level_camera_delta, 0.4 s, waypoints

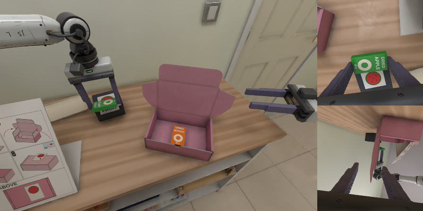R 319 323 362, -97 9 23, -23 0 -97, 62. L -205 368 387, 2 100 3, -95 2 -31, 88. Base. Head 6 45. Camera 499, 0 70 71, 100 0 0

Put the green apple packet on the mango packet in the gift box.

R500500500 L649503463506537498498 B500500500
